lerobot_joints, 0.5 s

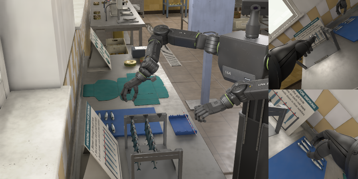R joints 106 70 -123 114 40 -55 83, 544 -337 173, 15 -1 -99, 95 -28 15, 27, tips 13 20 104, 20 58 105, 5 60 104, -8 34 55, -17 33 50. L joints 107 53 -125 135 25 -41 91, 446 82 195, 14 -26 -96, -86 45 -25, 0, tips 54 -80 67, 20 -68 88, 4 -71 93, -11 -66 89, -27 -57 76. Torso joints 826. Base. Camera 1448 952 890, -54 -75 -39, -80 59 -2
{"right_j1.pos": 105.9, "right_j2.pos": 69.5, "right_j3.pos": -122.6, "right_j4.pos": 114.4, "right_j5.pos": 39.7, "right_j6.pos": -54.6, "right_j7.pos": 83.3, "right_grip.pos": 33, "right_thumb_x.pos": 12.8, "right_thumb_y.pos": 19.9, "right_thumb_z.pos": 104.1, "right_index_x.pos": 20.0, "right_index_y.pos": 58.4, "right_index_z.pos": 104.8, "right_middle_x.pos": 5.3, "right_middle_y.pos": 60.1, "right_middle_z.pos": 104.4, "right_ring_x.pos": -8.2, "right_ring_y.pos": 33.8, "right_ring_z.pos": 55.1, "right_little_x.pos": -17.3, "right_little_y.pos": 32.9, "right_little_z.pos": 49.9, "left_j1.pos": 107.1, "left_j2.pos": 53.2, "left_j3.pos": -124.9, "left_j4.pos": 135.4, "left_j5.pos": 25.0, "left_j6.pos": -40.6, "left_j7.pos": 91.3, "left_grip.pos": 0, "left_thumb_x.pos": 54.2, "left_thumb_y.pos": -80.3, "left_thumb_z.pos": 67.2, "left_index_x.pos": 19.7, "left_index_y.pos": -67.7, "left_index_z.pos": 88.0, "left_middle_x.pos": 4.2, "left_middle_y.pos": -70.9, "left_middle_z.pos": 93.3, "left_ring_x.pos": -10.7, "left_ring_y.pos": -65.9, "left_ring_z.pos": 89.1, "left_little_x.pos": -26.9, "left_little_y.pos": -57.4, "left_little_z.pos": 76.3, "t1.pos": 826.5, "forward.pos": 0.0, "left.pos": 0.0, "turn_left.pos": 0.0}

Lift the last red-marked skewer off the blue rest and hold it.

{"right_j1.pos": 95.7, "right_j2.pos": 70.5, "right_j3.pos": -124.0, "right_j4.pos": 89.6, "right_j5.pos": 50.5, "right_j6.pos": -40.1, "right_j7.pos": 72.5, "right_grip.pos": 36, "right_thumb_x.pos": 12.8, "right_thumb_y.pos": 18.2, "right_thumb_z.pos": 104.3, "right_index_x.pos": 20.0, "right_index_y.pos": 59.3, "right_index_z.pos": 105.0, "right_middle_x.pos": 5.3, "right_middle_y.pos": 60.0, "right_middle_z.pos": 105.4, "right_ring_x.pos": -8.2, "right_ring_y.pos": 33.4, "right_ring_z.pos": 55.7, "right_little_x.pos": -17.8, "right_little_y.pos": 33.0, "right_little_z.pos": 50.1, "left_j1.pos": 93.5, "left_j2.pos": 20.9, "left_j3.pos": -120.1, "left_j4.pos": 134.2, "left_j5.pos": 27.7, "left_j6.pos": -69.4, "left_j7.pos": 104.3, "left_grip.pos": 0, "left_thumb_x.pos": 53.6, "left_thumb_y.pos": -81.1, "left_thumb_z.pos": 66.7, "left_index_x.pos": 19.1, "left_index_y.pos": -68.0, "left_index_z.pos": 87.6, "left_middle_x.pos": 4.2, "left_middle_y.pos": -71.0, "left_middle_z.pos": 93.4, "left_ring_x.pos": -10.7, "left_ring_y.pos": -66.0, "left_ring_z.pos": 89.2, "left_little_x.pos": -26.9, "left_little_y.pos": -57.5, "left_little_z.pos": 76.3, "t1.pos": 827.4, "forward.pos": 0.1, "left.pos": 0.1, "turn_left.pos": 0.0}
